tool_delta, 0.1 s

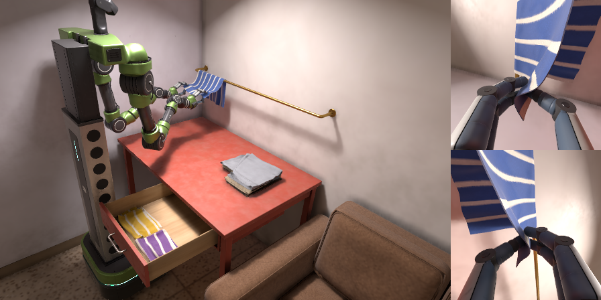R -109 639 1969, 72 -34 60, -26 -94 -22, 0, tips 0 -4 141, 12 5 144, -12 5 145. L -251 643 2138, 72 -33 60, 26 94 21, 0, tips 0 3 141, 12 -5 144, -12 -5 144. Base. Camera 1747, 2 47 88, 100 -4 0

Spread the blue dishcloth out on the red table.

R500531496501500500500t500514493i500487494m500486494 L500467498499500500500t500486492i500512494m500513494 B500500500
